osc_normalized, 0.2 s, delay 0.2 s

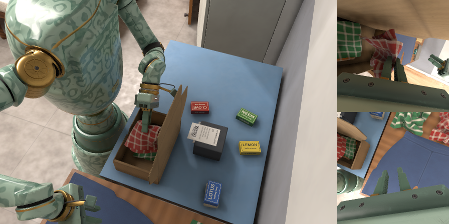R 343 -489 262, 35 23 -91, 57 -82 1, 24. L 350 -164 208, 16 -76 -63, 0 -64 77, 8. Base. Camera 598 -623 1063, -19 53 -83, 94 34 0

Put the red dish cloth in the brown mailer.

[0.000, 0.000, 0.000, 0.000, 0.000, 0.000, 0.57, 0.003, -0.003, -0.108, 0.000, 0.000, 0.000, 0.88, 0.000, 0.000, 0.000]
